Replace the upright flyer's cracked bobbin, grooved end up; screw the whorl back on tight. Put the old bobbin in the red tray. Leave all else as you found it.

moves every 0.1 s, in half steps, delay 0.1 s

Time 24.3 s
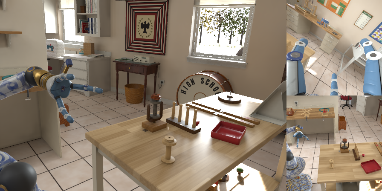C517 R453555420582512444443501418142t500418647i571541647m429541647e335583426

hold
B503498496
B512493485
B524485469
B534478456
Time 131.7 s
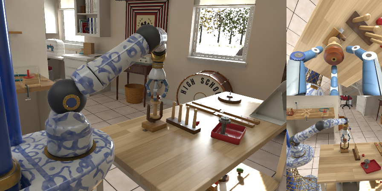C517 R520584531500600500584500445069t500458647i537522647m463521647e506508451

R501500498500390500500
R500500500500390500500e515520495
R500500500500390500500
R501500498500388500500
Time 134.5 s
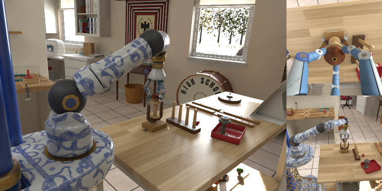C517 R520585530499600499599501512048t500468647i531512646m476520646e508512451

R503496499500596500500i463495483m523468482
R502494497501564498500i463503485m519462482
Rt500526488i464509487m515456482
R498494492500508500500t500526488i467514488m514452481
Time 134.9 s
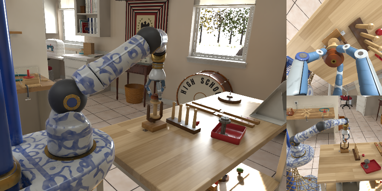C517 R520585532500600500588500452046t500470646i527498643m483531644e506509452

Ri467516489m513451481
Rt501527488i466519489
R499494490500510500500
R499494490500542500500e496492495
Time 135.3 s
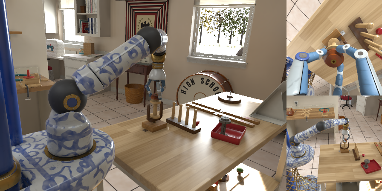C517 R520585532500600500587500451046t500470646i527499643m484531644e506509452

R499494490500570500500t501526488i465518488e492488497
R500494488498558499500e492488497
R495494490498528499500t500525488i471495485m515465485
hold
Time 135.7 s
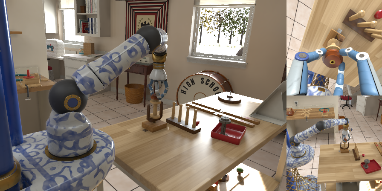C517 R522585532500600501567501426043t500469646i522510644m490531643e505508452

hold
R488492492497538501500
R487492494499574502500t500529488m511469488
R486492496500592500500e484484506
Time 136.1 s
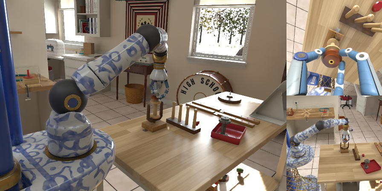C517 R522585531500600501550501413041t500466646i521508643m496528640e505508452

R481490497500588500500i477492487m506471490e479480508
R478494498497556501500i478496488m500475494e479484510
R476492501499522502500
Ri481499491m496478497
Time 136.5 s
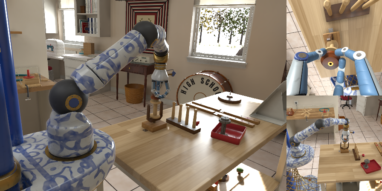C517 R524585530500600501503501400031t500469646i518500640m506521636e502505453

hold
Rt500520493i485499494m498484498
R472492503497498501500t500507498i495500498m500496499
R472492503499496502500t500499500i500501500m499500500
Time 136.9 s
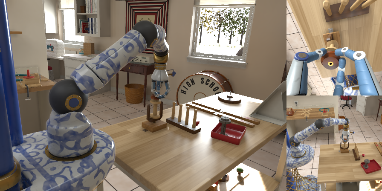C517 R524585530500600501502501400032t500469646i518500641m506521636e502504453

R473492504499496502500t500499500i500501500m498501500
R475492506499496502500t500499499i500502499m496502500
R479494508499494502500t500500499i499501499m494503501
R479494508499488502500t500497499i504506500m486506504
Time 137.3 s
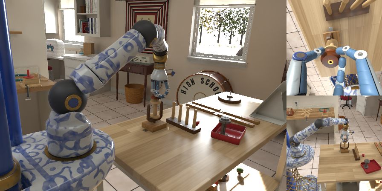C517 R523585529500600500504500400037t500464646i522501642m508520635e501504453

R480496509500456500500t500490500i512515503m464509510
R490500505500420500500t500486500i513517503m453507510
R493504503499398502500t500492501i514516503m450506509e518518495
R494508501497394501500t500499501i506509502m450501506
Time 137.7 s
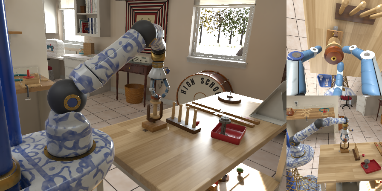C517 R520583531500600500541500409061t500453646i535516645m485526639e501504453

R497512501500394500500t500504500i499503501m455503503e521522492
R500502500500394500500t500505500m495496501e519518489
R501498498500396500500i497499500m515495501
R500498500500396500500m520495502e516516494
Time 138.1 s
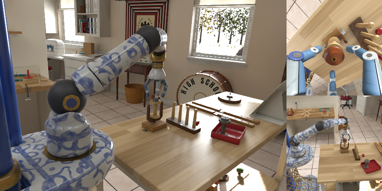C517 R520584531500600500593500462083t500456646i538522647m445526645e505509452

R498500499500396500500m514497501
R501500498500396500500
R500500500500398500500m503499500e517520496
R500500500498398499500
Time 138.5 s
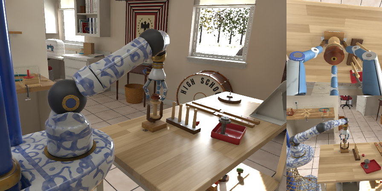C517 R520584531500600500593500536070t500457647i537521646m463522647e508511450

R501500498498396499500
R500500500500396500500e513520499
R500500500500396500500
R500500500500404500500
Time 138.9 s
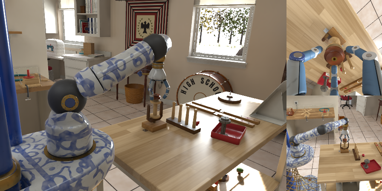C517 R520584531500600501545500590070t500457647i537521646m463521647e511515449

R498498499498438499500e507514500
R500500500
hold
R500500500500500500500
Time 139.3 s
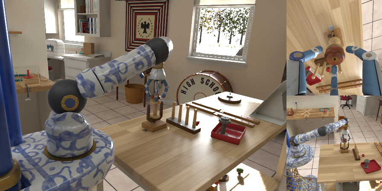C517 R520584531500600500509500600070t500457647i537521646m463521647e513518449

hold
Rt500503500i498499500m502498500
R500498500500502500500t500508500i493496500m507496500
Rt500512500i490494500m510494500
R500500500500504500500t500512500i490494500m511494500
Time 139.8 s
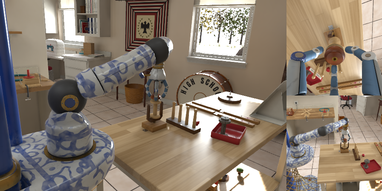C517 R520584531500600500510500600061t500462647i534520647m466519647e513518449

R500500500t500512500i490494500m511494500
R500500500500504500500t500504498i493496498m506497498
R500500500500510500500t500514494i480488491m518490491
R500500500500546500500t500524488i468482482m529483482
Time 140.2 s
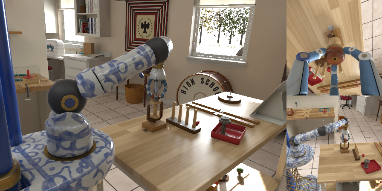C517 R520584531500600500513500599050t500467647i530517647m472516647e513518449

R500500500500584500500t500526488i466482481m531481482
R500498500502604501500i465485482m528479483
R499496502503610499500i463491483m523473484e490482501
R502496501501612498500i462499484m519467484
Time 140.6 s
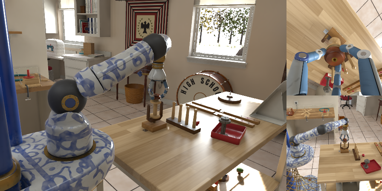C517 R520585531500600500565500576047t500469646i531503645m481527645e511515450

R506496499500612500500t500525489i464507486m516460483
R509494494500612500500i468514489m513454483e487480501
R509494489501614498500t501523489i471520491m509449482e490480496
R506494483500616500500t500522490i476500489m514465486e489478495
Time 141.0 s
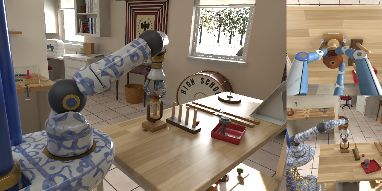C517 R520585533500600500600500510040t500471645i521500642m491532642e508512452

R500492478500608500500e486476496
R492492479498572499500m505471490
Rt500526489i480493489m496478497
hold
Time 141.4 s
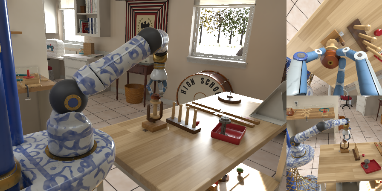C517 R522585533500600501587501451034t500466646i520503642m507520634e506510452

Rt500528489m492481500
R485494483498508499500
R485494483499540502500
R484494485499568502500
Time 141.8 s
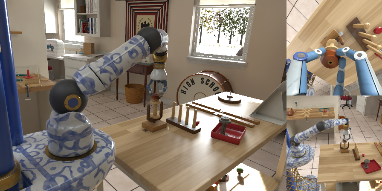C517 R522585533500600501585500447034t500466646i520502642m508520633e506509452

R482492484497556501500
hold
Rt500523490i482502492m487484503
Rt500521491i483503493m486485504
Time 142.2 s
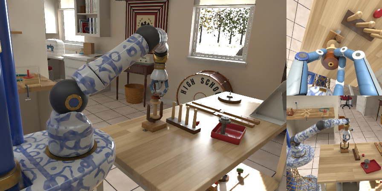C517 R523585533500600501564501423029t500470645i518497640m511517632e504508453

R477490483498506499500t500520492i485504494m484486505
R477490483498538499500t500518493i487506496m482487506e495486492
R477490483500568500500t500520492i485505494m483486505
R478492486499554502500t500522490i482503492m486485504
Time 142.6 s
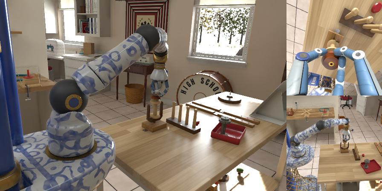C517 R523585532500600501556501417030t500470646i518497640m512516631e504508453

R484500488497524501500t500522490i478502490m485489507
Rt500525491i476502492m487488508
Rt500525491i476502492m488488508
Rt500522492i480497492m495492505
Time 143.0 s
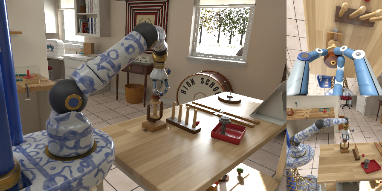C517 R522584532501600501533501406027t500473646i520495641m512512629e502506453

Rt500481502i499515504m474496515
Rt500464500i494513502m477494513
Rt500470501i489511500m481492511
Rt500484499i519525504m452513516
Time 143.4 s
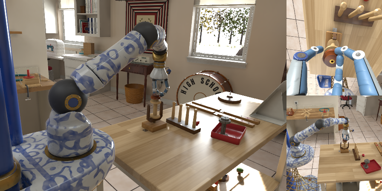C517 R523584531501600501533500406041t500450649i521500643m512508631e502505453

Rt500510498i524527503m443520515
Rt500513498i527527501m434523514
Ri511509500m426523511
Ri500499500m428518505
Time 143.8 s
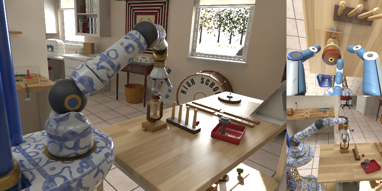C517 R522583530500600500534500406066t500453647i543527646m487523640e502505453

Ri495495500m457506499
Rm506494501
Rm524490504
Ri499499500m525492503
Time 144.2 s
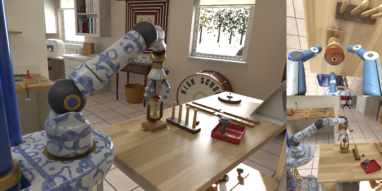C517 R520584531500600500534500406089t500455646i540523646m441529645e502505453

Rm515495501
hold
Rm503499500
hold
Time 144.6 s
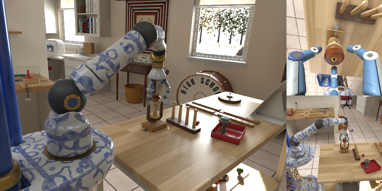C517 R520584531500600500534500406075t500455646i539523646m460523647e502505453

hold
R500502500500454500500t500502500i498499500m502499500
R500502500500408500500t500508499i490494499m510494499e517516492
R501504498500386500500t500502500i497499500m503498500
R501504498500392500500t500509499i489494498m511494498
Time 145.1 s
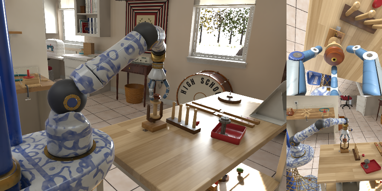C517 R520584531500600500553500415073t500456646i539522646m462522647e504507452

R500502500500430500500t500497501i503502501m497502501
hold
hold
Rt500498500m497502500
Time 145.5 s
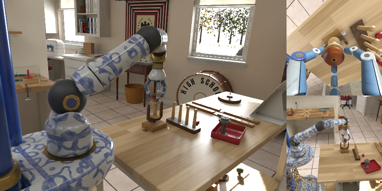C517 R520585531500600500593500462063t500459647i534520646m466519647e506509451

Rt500504500i497498500m503498500
Rt500510500i492495500m509495500
R500500500500502500500t500512500i489494500m511494500
R498500499500504500500t500513500i489494500m511494500
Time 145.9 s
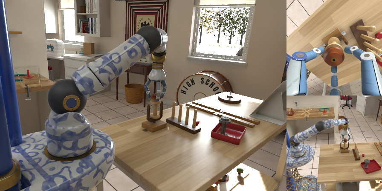C517 R520585531500600500592500462061t500461647i534519647m467519647e506509451

Rt500505498i495497498m506497498
R501500498500504500500t500514494i482490492m518488492
R503500499500508500500t500524489i470483483m529481483e503504499
R500498500500526500500t500528488i467482481m532479481
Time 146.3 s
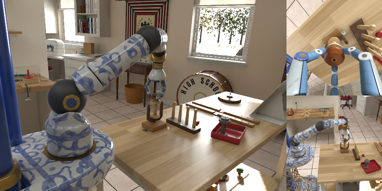C517 R520585530500600500591500459050t500467646i529516647m473517647e506509451

R500498500500544500500t500527488
R502496501500556500500i466485482m529478482
R500496500500556500500i465489483m527474482e493492503
R498496499501536498500t500526489i464493483m525470482
